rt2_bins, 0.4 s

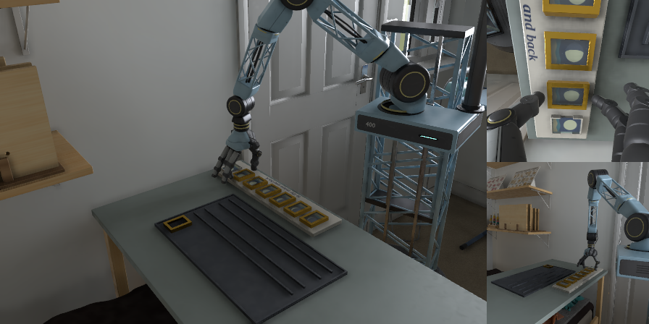R 381 -486 50, -1 -2 -100, 96 -27 0, 87, tips 0 -55 176, 30 106 170, 0 55 179, -30 111 168. Base. Camera 1634 594 882, -68 -59 -43, -64 77 -3

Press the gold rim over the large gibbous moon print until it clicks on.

0 128 128 131 128 128 128 111 128 128 128 128 139 121 128 128 128 128 136 122 128 128 128
